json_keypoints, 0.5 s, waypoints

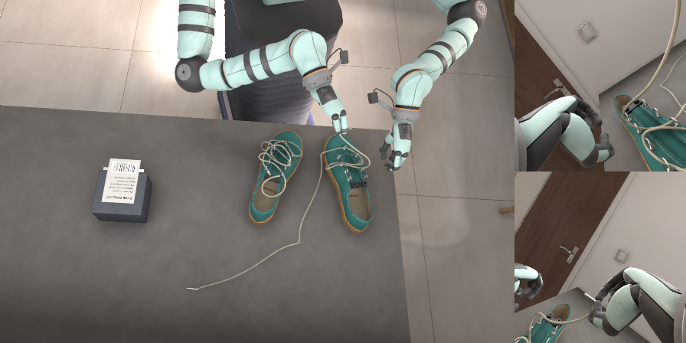R 553 -25 224, 52 28 -81, 85 -10 51, 0, tips 15 31 90, 16 42 92, 6 37 54. L 605 101 111, 26 -27 -93, -95 9 -29, 7, tips 14 -25 90, 15 -53 92, 6 -37 62. Base. Camera 917 -356 1014, -36 14 -92, 23 97 6
{"right": {"points": [490.5, -58.8, 320.7, 544.2, -23.8, 218.8, 561.2, -25.8, 229.0], "thumb": [14.7, 30.6, 90.3], "index": [16.1, 41.8, 91.6], "middle": [5.5, 37.4, 54.1]}, "left": {"points": [574.6, 132.7, 222.8, 592.2, 101.9, 107.4, 618.3, 99.5, 115.2], "thumb": [14.2, -25.1, 90.4], "index": [15.0, -53.2, 91.6], "middle": [5.5, -36.9, 62.0]}, "base": [0.0, 0.0, 0.000]}

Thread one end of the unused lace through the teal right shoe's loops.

{"right": {"points": [539.1, -94.9, 226.6, 567.7, -45.3, 120.6, 586.6, -47.5, 126.6], "thumb": [15.5, 34.9, 88.2], "index": [17.0, 37.0, 88.5], "middle": [5.5, 36.9, 53.6]}, "left": {"points": [554.8, 91.8, 215.2, 595.7, 63.7, 105.1, 619.6, 60.4, 118.2], "index": [15.2, -53.1, 91.5], "middle": [5.5, -36.9, 62.1]}}
